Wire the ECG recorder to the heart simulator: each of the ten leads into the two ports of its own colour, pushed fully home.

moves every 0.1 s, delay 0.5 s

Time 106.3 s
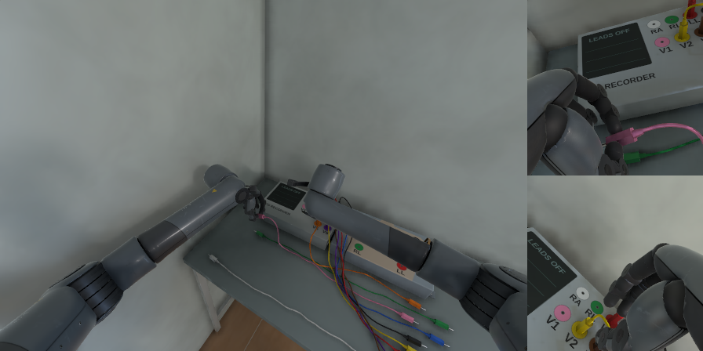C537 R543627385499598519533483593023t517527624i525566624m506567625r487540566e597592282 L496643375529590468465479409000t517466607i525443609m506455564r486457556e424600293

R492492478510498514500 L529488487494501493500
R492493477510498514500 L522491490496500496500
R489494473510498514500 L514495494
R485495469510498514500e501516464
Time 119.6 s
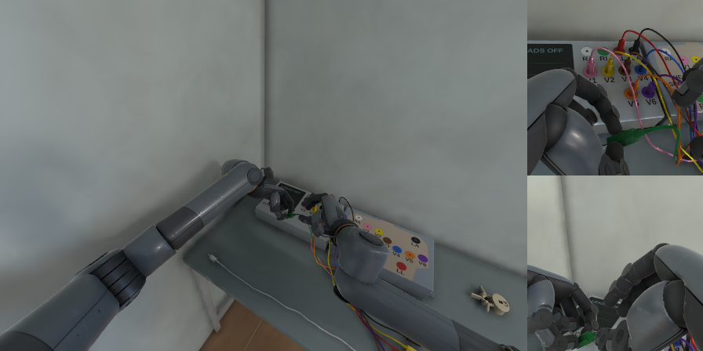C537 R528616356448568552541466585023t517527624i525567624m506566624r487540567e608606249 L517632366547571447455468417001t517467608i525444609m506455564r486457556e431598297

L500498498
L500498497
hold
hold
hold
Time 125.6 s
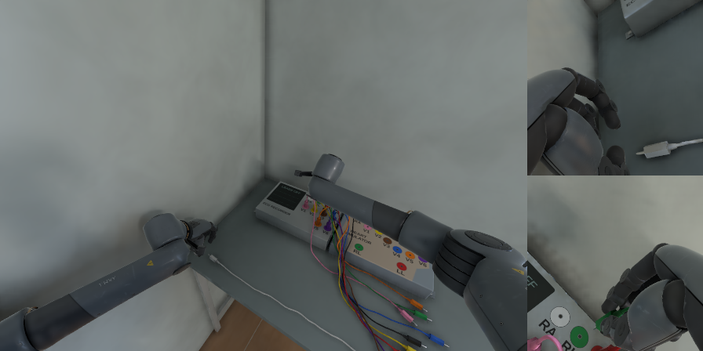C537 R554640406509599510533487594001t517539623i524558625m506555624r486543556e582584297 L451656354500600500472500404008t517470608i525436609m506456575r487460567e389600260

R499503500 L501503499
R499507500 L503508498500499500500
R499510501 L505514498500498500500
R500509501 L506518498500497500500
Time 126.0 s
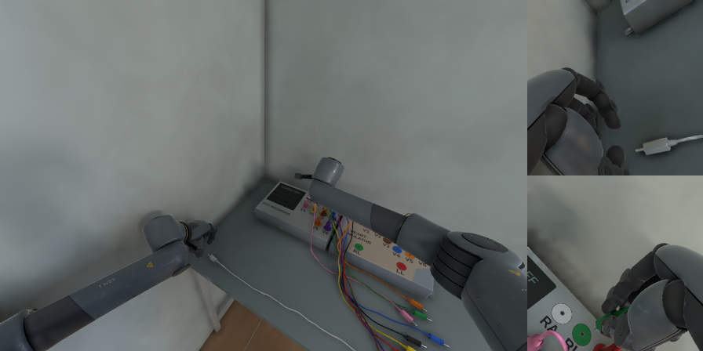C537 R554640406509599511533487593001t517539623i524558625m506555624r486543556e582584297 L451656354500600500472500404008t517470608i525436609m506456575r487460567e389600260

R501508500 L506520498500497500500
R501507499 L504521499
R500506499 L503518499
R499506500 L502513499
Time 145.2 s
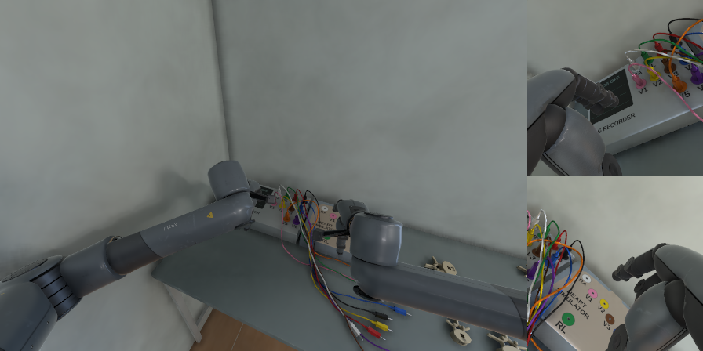C537 R549617343505597524521476595071t517487622i529605624m506544575r487540567e620577261 L490621362500600500482500402096t517513621i529397624m506393624r487460566e409593291

R500500500 B499500425
B499500431
B500500437
B500500446
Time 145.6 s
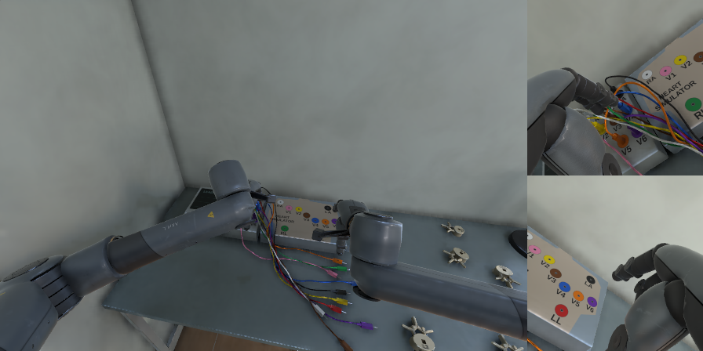C537 R549617343505597524522476595071t517487622i529605624m506544575r487540567e618577264 L490621362500600500482500402096t517513621i529397624m506393624r487460566e407593288

R499500501 B499500455
B499500466
L498500499 B500500477
B500500490
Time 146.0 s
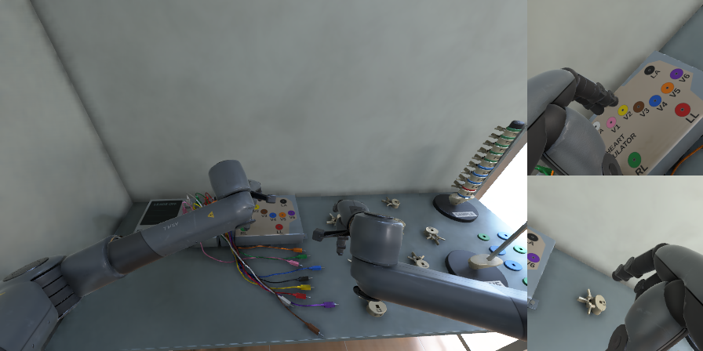C537 R549617343505597524522476595071t517487622i529605624m506544575r487540567e618577263 L490621362500600500482500402096t517513621i529396624m506393624r487460566e408593289

R498500501500499500500 L498500501
L498500501
hold
hold
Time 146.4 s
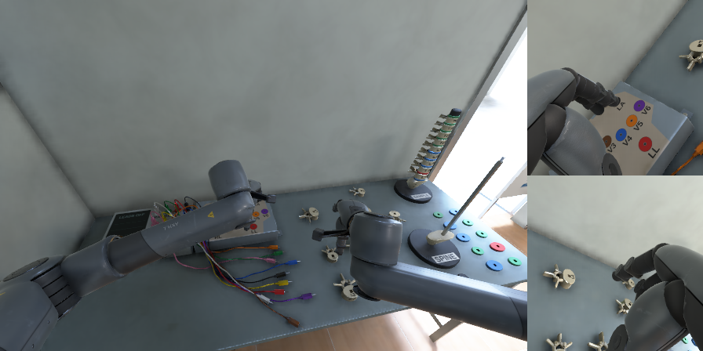C537 R549617343505597524522476595071t517487622i529605624m506544575r487540567e619577261 L490621362500600500482500402096t517513621i529396624m506393624r487460566e409593291

hold
hold
R496503501t501502501i500498501 L495498496501500498500t500491502i500501500m500502500
R491507503t500508502i499493501 L491495492501499496500t500485502i499507500m500508500
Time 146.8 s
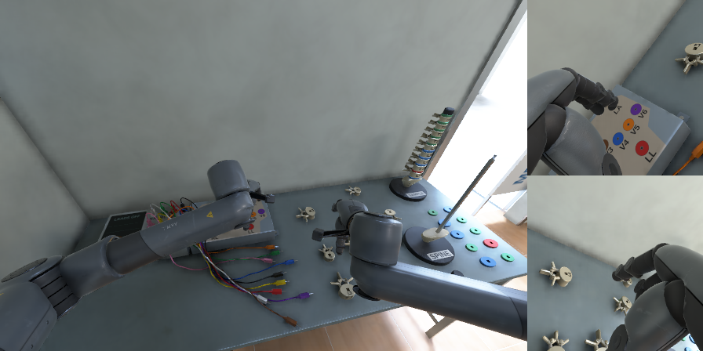C537 R549617343505597524521476595071t517487622i529605624m506544575r487540567e620577261 L489621362500600500482500402096t517513621i529396624m506393624r487460566e409593291

R486511504499501500500t500511502i499489501 L490494491502499494500t500482501i499510500m500512500
R484513505499501501500t500510501i499488500 L490495492503499492500t500486500i499510499m500512500
R483514506499502501500t500510498i499489494 L490495492504499491500t500488500i499510499m500512500
R483514506498502501500t500510493i499489489 L491496493503498490500t500486500i499512500m500512500
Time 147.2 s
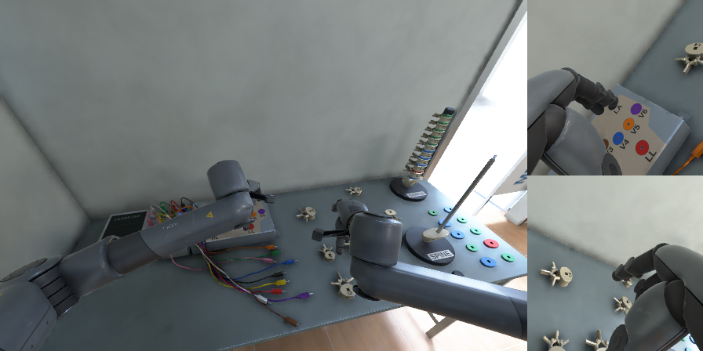C537 R547619344505597524521476595069t517488622i529603624m506544575r487540567e619578261 L488620361502600501482501402096t517509623i529398625m506394624r487460566e408594290

R483515506498502502500t500512487i499488485 L492497494503498490500t500484500i499513500m500512500
R483515506498503502500t500512486i499490490 L493497494503499490500t500487500i499513500m500512500
R483515506497503502500t500511490i499490495 L493497494504499491500t500491500i499512500m500512500
R484515506497503502500t500510496i499490499e484510513 L494497494504499491500t500499500i499511500m500512500
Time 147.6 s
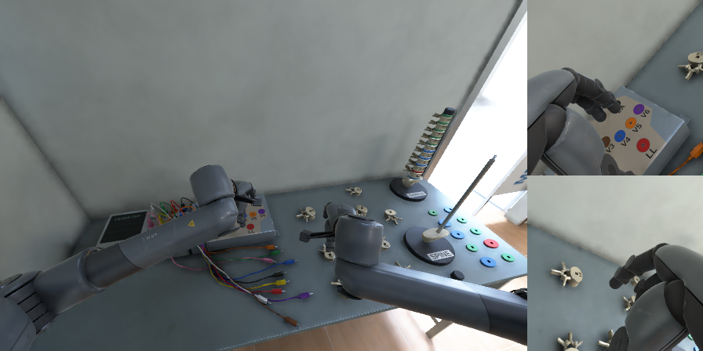C537 R542623346505597522523477595049t517500624i527589624m506544575r487540567e614585267 L485618358512599505484507402066t517492623i528410624m506408624r487460566e401596283

R484515506497504502500t500510499e484509512 L494498495503498490500t500499500i500504500m500510500
R484515505497504502500t500510500i499495500e483510511 L494498495503498490500t500498500i500504500m500505500
R484515505497504502500t500503500i500498499 L493498495504499490500m500503500
R484516506498503502500t501502498i500492497m500500498r500500498 L493498495504499490500t501494499i500505500m500503499
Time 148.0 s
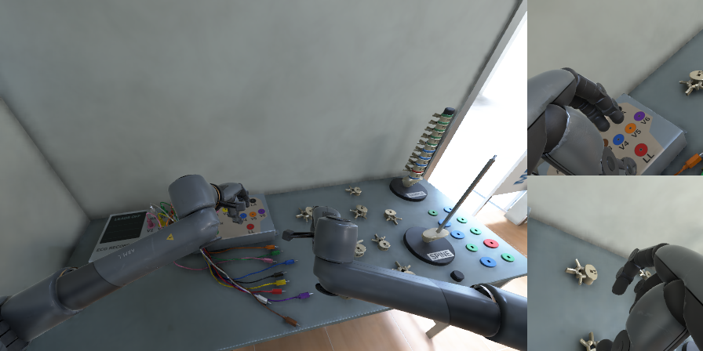C537 R533631349503598518528482595024t517518608i526572609m506544575r487540567e607591272 L482617355528595512488515402031t517475623i526428625m506426625r487460566e396599274

R485516506498503502500t500497500i500498500m500499500r500500501 L493497495503498491500t500499500i500501500m500501500
R485516505498503502500t500502500i500499501m500500501r500500501 L494497494503498491500t500493498i500504499m500504499r500500499
R485516505498503502500t500503500i500498500m500500501r500500501 L494498494504499490500t499502500i500498500m500499500r500500501
R486517505498502501500t501512496i499490495m500500497r500500497 L493498495504499490500r500500501
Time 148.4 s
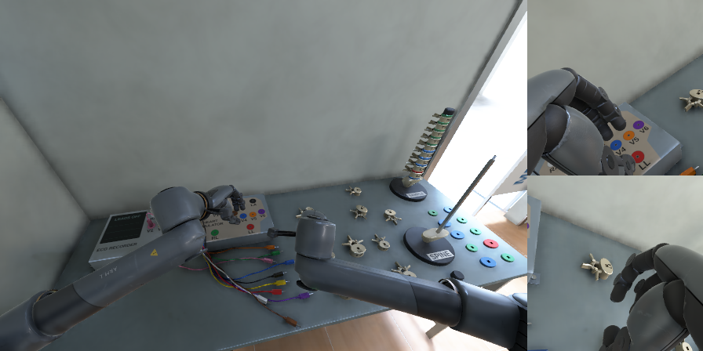C537 R526638351501599513534488593012t517527608i526566609m506544575r487540567e599596277 L479615353541589517493522403023t517473623i525434625m506433625r487460566e392602264

R486517505498501501500t500501500i500499500m500500501r500500499 L493498494503498490500m500498501
R486518505499501501500i500505502m500500501r500500501e487505506 L493497493503498491500t500502501
R488518504t499496502e488504505 L492496492504499491500
R490518503r500500501 L490496492504499491500
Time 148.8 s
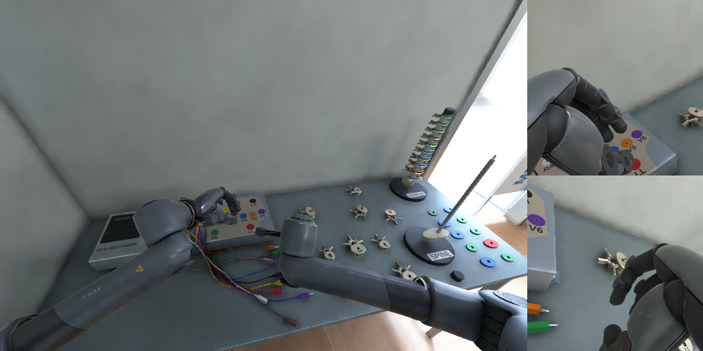C537 R520644353499599510537491592009t517528608i525562609m506544575r487540567e592600280 L477614351552583522498527404016t517469622i525436624m506436624r487460566e390605255

R493515502 L491496492502499493500
R496512501 L493496492501499495500
R499506501 L496497496
R500502500
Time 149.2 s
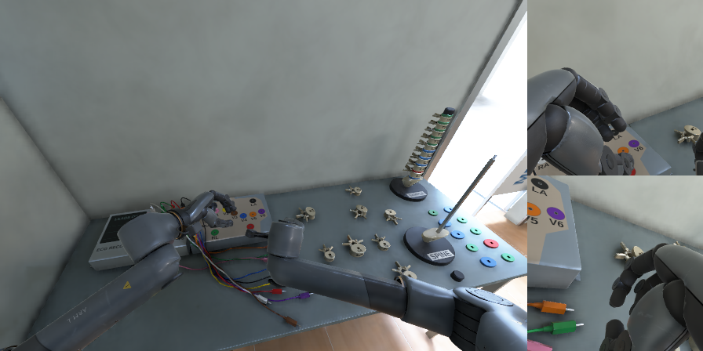C537 R514653355498600508539493592008t517529608i525563609m506544575r487540567e585603283 L474612348563572528505532406023t516473624i525434625m506434625r487460567e390607244

L500500500
hold
hold
hold
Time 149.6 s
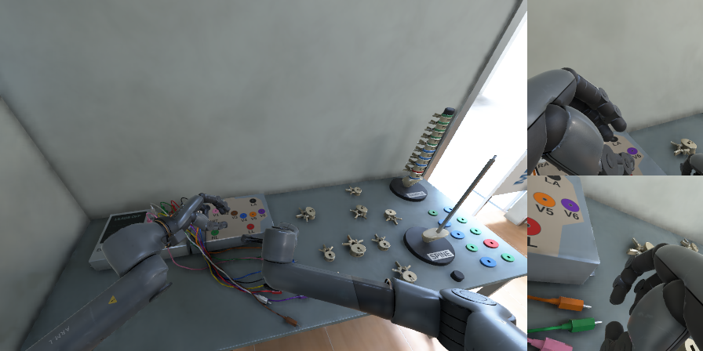C537 R513657356498600508539493592008t517529608i525564609m506544575r487540567e583604283 L472611346567568530508534406023t517473624i525434625m506434625r487460567e390608238

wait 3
R500504502499497500500
R499508504498493499500
R499510504497490498500
R499511503496487498500
R499512503496486499500
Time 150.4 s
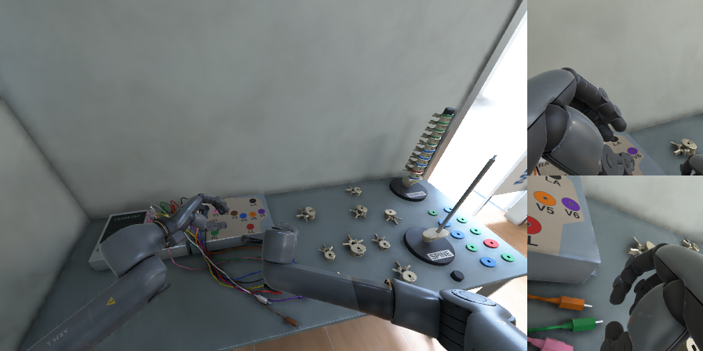C537 R512657355498600508539493592008t517529608i525564609m506544575r487540567e583604283 L471611346567568530508534406023t517473624i525434625m506434625r487460567e390608237

R499513504496488499500
R499516503498493499500e499497503
R498517502499497500500
R499514501500499500500
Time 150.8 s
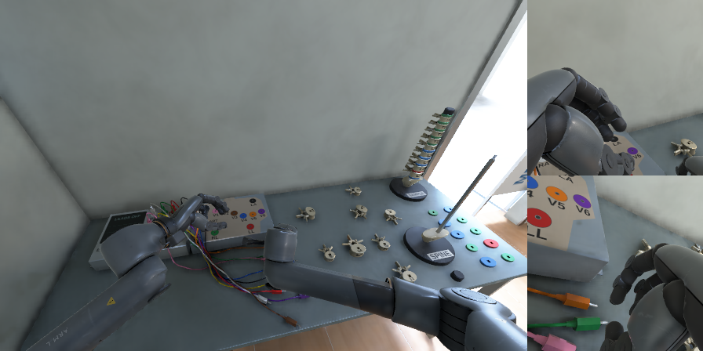C537 R512661357499600504525497597008t517529608i525564609m506544575r487540567e584603283 L472611346567568530508534406023t517473624i525434625m506434625r487460567e390608237

R498509501
R499507501t500506500i499496501
hold
Ri499497501
